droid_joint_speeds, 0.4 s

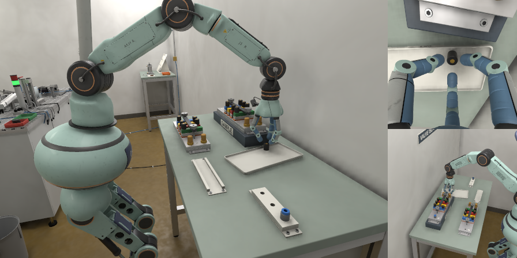R joints 19 46 73 3 53 1, 562 -198 50, 0 0 -100, 93 -36 0, 29, tips 0 -23 146, 20 11 147, -20 11 146. Torso joints 267. Base. Camera 125 -886 390, 22 91 -35, 97 -25 -4

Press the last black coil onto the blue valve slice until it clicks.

[0.00, 0.04, 0.01, 0.00, -0.04, 0.00, 0.78, 0.000, 0.000, 0.000, 0.000, 0.000, 0.000, 0.000, 0.000, 0.000, 0.000, 0.000, 0.000, 0.000]
